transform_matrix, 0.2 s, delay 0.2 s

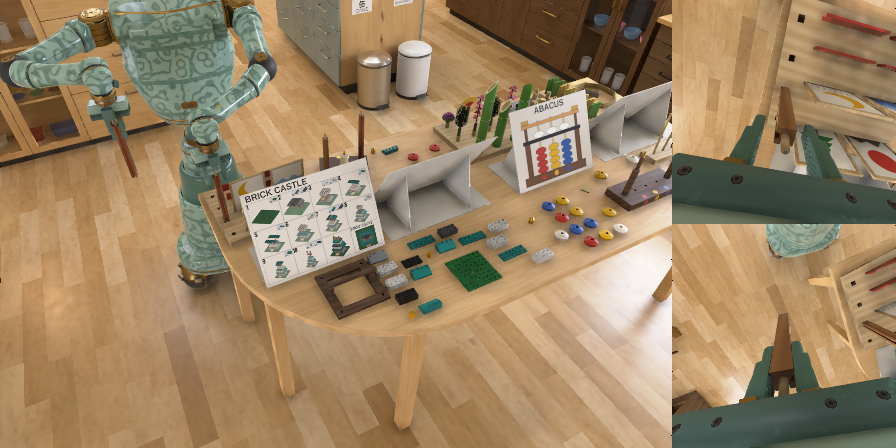R 405 -211 345, 1 1 -100, 0 100 1, 20. L 536 57 213, -1 0 -100, -25 97 0, 45. Base. Camera 1865 139 1209, -70 17 -69, 25 97 -2
right matrix: -1.000 -0.001 0.005 0.405 -0.001 1.000 0.005 -0.211 -0.005 0.005 -1.000 0.345; gripper: 0.020
left matrix: -0.969 -0.249 -0.006 0.536 -0.249 0.969 0.000 0.057 0.006 0.002 -1.000 0.213; gripper: 0.045
base: 0.000 0.000 0.000

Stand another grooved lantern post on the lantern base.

right gripper: 0.000
left matrix: -0.968 -0.249 -0.002 0.536 -0.249 0.968 -0.001 0.057 0.002 0.000 -1.000 0.187
